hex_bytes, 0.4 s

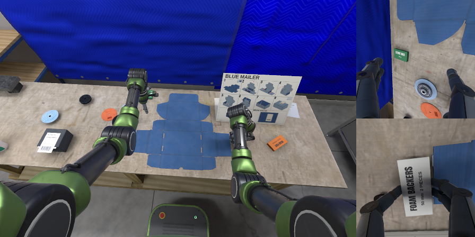R 349 857 400, -1 99 -17, -100 0 2, 51, tips 0 -33 145, 12 35 147, -12 36 147. L -187 778 632, 2 88 48, -4 48 -88, 126, tips 0 75 145, 12 -74 147, -12 -74 147. Base. Head 3 57. Camera 1792, 0 84 54, 100 0 0

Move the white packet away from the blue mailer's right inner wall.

A866117158087F97E2B67800800800800800800800800800800800800800800800000800800800800800800800800800800800800800800
